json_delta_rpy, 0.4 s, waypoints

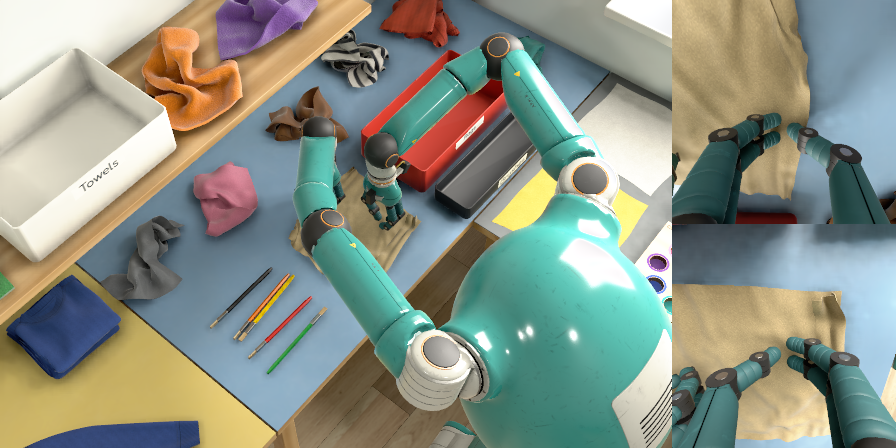R 469 -109 28, -1 0 -100, -100 1 1, 6, tips 0 -12 145, 12 11 146, -12 11 147. L 608 -70 17, 1 0 -100, 100 -1 1, 6, tips 0 12 146, 12 -11 146, -12 -11 147. Base. Camera -223 768 1614, 39 -41 -82, -76 -65 -4

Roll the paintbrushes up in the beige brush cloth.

{"right": {"position": {"x": 1.0, "y": -0.2, "z": -1.9}, "rotation": {"roll": 0.0, "pitch": -0.1, "yaw": -0.5}, "grip": 0.05, "thumb": {"thumb_x": 0.0, "thumb_y": -0.1, "thumb_z": -0.2}, "index": {"index_x": 0.0, "index_y": -0.1, "index_z": 0.0}, "middle": {"middle_x": 0.0, "middle_y": 0.3, "middle_z": 0.1}}, "left": {"position": {"x": -0.2, "y": 0.3, "z": -4.2}, "rotation": {"roll": 0.0, "pitch": 0.2, "yaw": 0.0}, "grip": 0.08, "thumb": {"thumb_x": 0.0, "thumb_y": 3.7, "thumb_z": 1.7}, "index": {"index_x": 0.0, "index_y": -0.3, "index_z": -0.1}, "middle": {"middle_x": 0.0, "middle_y": -0.4, "middle_z": 0.2}}}
